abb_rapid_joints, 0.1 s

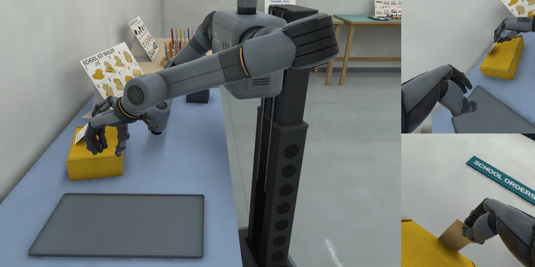R joints 30 40 -74 103 -64 -74 108, 559 -40 998, 88 -1 -47, 47 2 88, 0, tips 17 39 123, 24 51 124, 6 51 125, -13 47 120. L joints 52 108 -66 133 89 -23 8, 511 273 1046, 11 -9 -99, -80 59 -14, 30, tips 17 -23 124, 26 -70 125, 6 -70 125, -15 -71 121. Torso joints 712. Base. Camera 467 1082 1470, -21 -87 -44, -97 24 0
T_ROB_R: MoveAbsJ [29.8,40.1,-73.8,103.1,-64.1,-74.4,108.4], vmax, fine, tool0;
T_ROB_R: g_MoveTo 0.0;
T_ROB_R: Set_thumb [16.8,39.1,122.9];
T_ROB_R: Set_index [23.8,50.9,124.3];
T_ROB_R: Set_middle [5.6,51.5,125.1];
T_ROB_R: Set_ring [-12.6,46.9,119.6];
T_ROB_L: MoveAbsJ [52.4,107.8,-66.3,133.2,88.7,-23.3,7.5], vmax, fine, tool0;
T_ROB_L: g_MoveTo 30.3;
T_ROB_L: Set_thumb [17.0,-23.1,123.8];
T_ROB_L: Set_index [25.6,-70.1,124.7];
T_ROB_L: Set_middle [5.6,-69.6,124.9];
T_ROB_L: Set_ring [-14.7,-70.6,121.1];
Set_torso [712.2];
Set_base [0.0,0.0,0.0];

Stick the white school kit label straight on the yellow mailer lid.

T_ROB_R: MoveAbsJ [28.8,39.7,-74.5,102.3,-65.6,-74.9,109.4], vmax, fine, tool0;
T_ROB_R: Set_thumb [18.0,51.6,118.7];
T_ROB_R: Set_index [22.8,42.2,120.5];
T_ROB_R: Set_middle [5.6,47.3,123.0];
T_ROB_R: Set_ring [-12.5,46.9,119.5];
T_ROB_L: g_MoveTo 30.1;
T_ROB_L: Set_thumb [16.9,-23.3,123.6];
T_ROB_L: Set_index [25.2,-70.0,125.2];
T_ROB_L: Set_ring [-15.1,-70.5,121.2];
